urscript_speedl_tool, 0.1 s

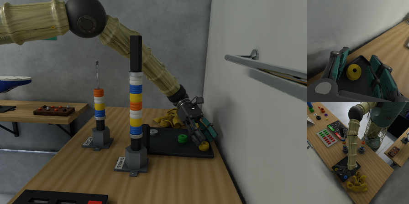R 205 347 737, 43 55 -71, -85 -1 -53, 54. Base. Camera 404, 1 28 96, 100 -2 0

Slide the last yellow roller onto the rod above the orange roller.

speedl(in_tool([-0.013, -0.001, 0.017, 0.00, 0.00, 0.00]), a=5)
rq_move(132)
set_base([0.000, 0.000, 0.00])
